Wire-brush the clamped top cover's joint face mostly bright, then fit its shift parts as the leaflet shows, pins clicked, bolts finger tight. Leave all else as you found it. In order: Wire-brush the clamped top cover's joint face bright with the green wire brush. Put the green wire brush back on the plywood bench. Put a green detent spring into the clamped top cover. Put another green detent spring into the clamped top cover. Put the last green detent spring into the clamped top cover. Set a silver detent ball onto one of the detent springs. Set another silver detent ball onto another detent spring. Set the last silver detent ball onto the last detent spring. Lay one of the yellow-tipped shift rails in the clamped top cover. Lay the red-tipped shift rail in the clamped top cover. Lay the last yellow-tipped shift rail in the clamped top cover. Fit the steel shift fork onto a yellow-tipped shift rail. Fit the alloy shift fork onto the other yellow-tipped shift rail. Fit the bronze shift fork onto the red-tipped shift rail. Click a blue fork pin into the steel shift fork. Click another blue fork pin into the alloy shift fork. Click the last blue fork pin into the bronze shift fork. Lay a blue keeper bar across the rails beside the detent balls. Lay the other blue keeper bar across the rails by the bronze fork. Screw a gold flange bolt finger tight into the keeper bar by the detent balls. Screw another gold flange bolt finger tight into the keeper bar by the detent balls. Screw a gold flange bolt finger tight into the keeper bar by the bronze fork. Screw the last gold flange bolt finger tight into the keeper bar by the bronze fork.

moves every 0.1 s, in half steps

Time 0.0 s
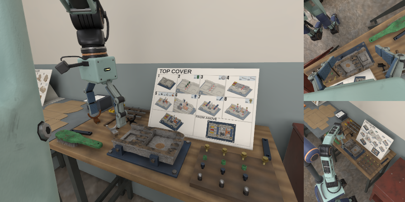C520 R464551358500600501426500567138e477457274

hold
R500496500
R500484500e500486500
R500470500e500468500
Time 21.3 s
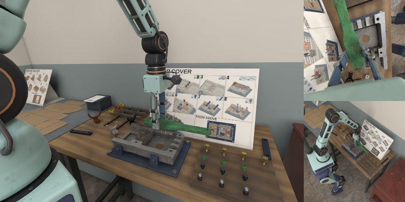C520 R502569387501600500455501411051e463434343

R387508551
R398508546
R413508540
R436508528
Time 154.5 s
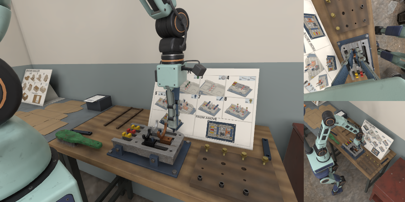C520 R515559364501600500455500411011e464428327

R477526517
R492524506
R498514501
hold
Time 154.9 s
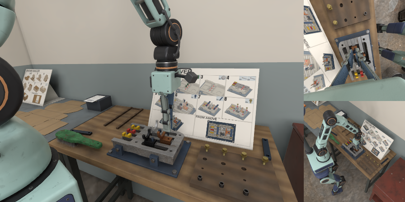C520 R512564366500600500455500411011e465429330

hold
hold
R502502499
R502506499
R502510499
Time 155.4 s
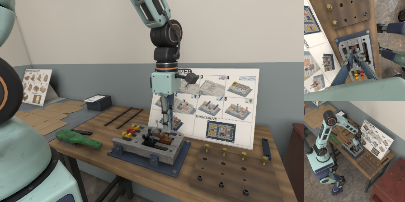C520 R512564366500600500455500411011e466429330

R500510500
R499510498
R500508500
R500510500
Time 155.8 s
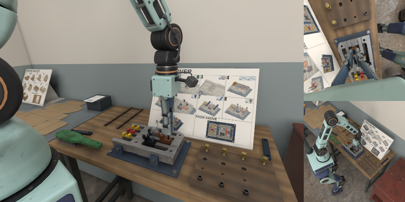C520 R512567366500600500455500411011e467430331

R500510500
R500510500
R500510500
R500512500
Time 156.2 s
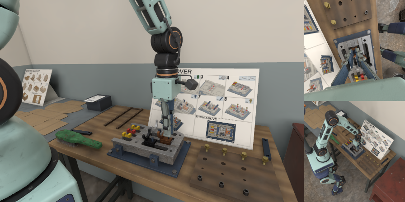C520 R512569366500600500455500411011e468431332

R500512500
R500512500
R500512500
R500514500
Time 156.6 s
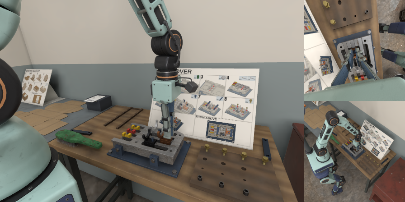C520 R512570366500600500455500411011e469432333

R500518500
R500518500
hold
hold
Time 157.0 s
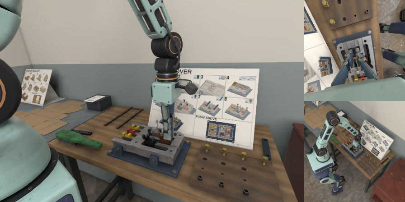C520 R512572366500600500455500411011e470432334

R500506500
R500502500500498500510
R500500500500498500508
hold
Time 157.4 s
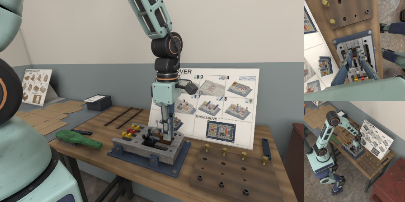C520 R512572366500600500456500410019e470432333

hold
hold
hold
R500486500
R498466501500502500513
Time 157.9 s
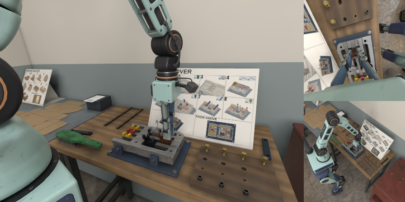C520 R512569366500600500456500410019e469431333

R494446502500506500500
R484432509500512500500
R460424519500534500500
R435426530498556501500
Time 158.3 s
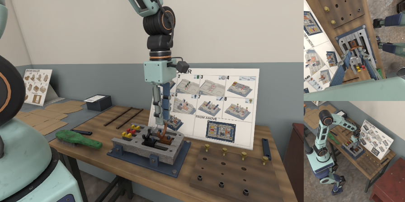C520 R508556368500600501444501417032e460426325

R411442541498574501500
R397466549498586501500
R392484549498592501500
R392494549500594500500
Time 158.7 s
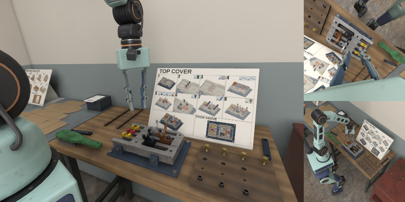C520 R483547379501600500404501472032e449423320

R395500550500596500500
R397500549501598502500
R399504548501600502500
R396506547501602502500
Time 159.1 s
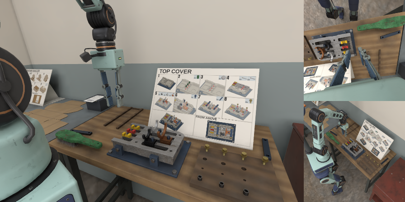C520 R464547388501600500407501536032e443423323

R394516548500602500500
R396526547500602500500
R397536549503600501500
R397546549503598501500e447526558
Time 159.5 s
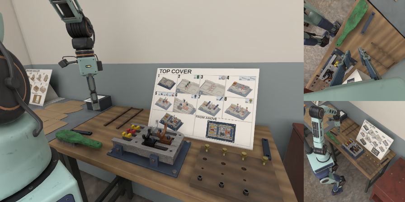C520 R438554400501600499466501594032e436426333

R405560543502590499500
R415572541502582499500
R439574531503568501500
R460572519503550501500
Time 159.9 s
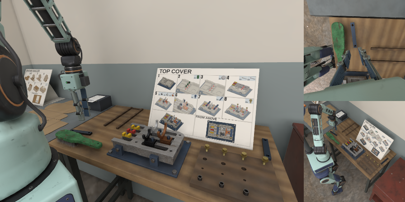C520 R421569408501600499521501598032e423435347

R479566511503530501500
R488558507503514501500
R496544502
R500532500
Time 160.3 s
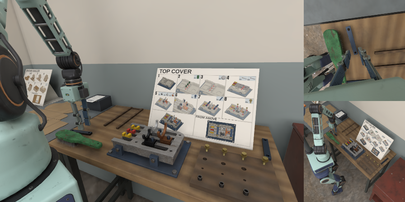C520 R418581409500600500531500595032e418441355

R502520499
R500508500
R499500498500500500500
hold
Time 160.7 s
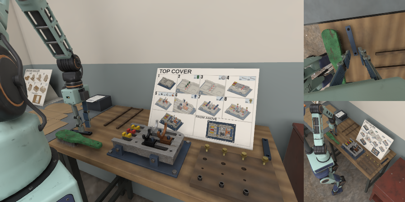C520 R418582409500600500531500595032e418443356

R500500500
R498510501
R496522502
R499528503
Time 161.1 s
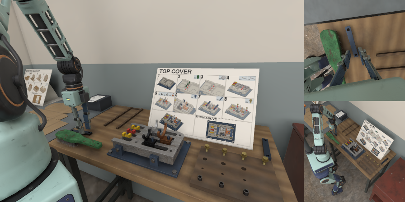C520 R418585410500600500531500595032e418444358

R501526502
R500516500
R500506500
hold
